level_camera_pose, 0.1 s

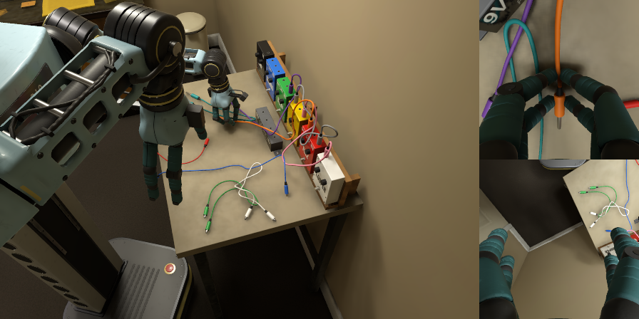R -115 443 354, 0 100 0, 23 0 97, 112, tips 19 -66 131, 19 66 131, -19 66 131, -19 -66 131. L -71 857 859, 14 99 -7, -45 0 -90, 0, tips 19 7 132, 19 -8 132, -19 -11 131, -19 13 131. Base. Camera 888, -3 78 62, 100 4 0
R471611339500600500523500597112t500500500i500500500m500500500r500500500 L482714465514599493455500410000t500500500i500500500m500500500r500500500 B500500500

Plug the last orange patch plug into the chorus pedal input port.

R471611338500600500523500597112 L483706466527596491468500405000t500482491i500526486m500523489r500477489
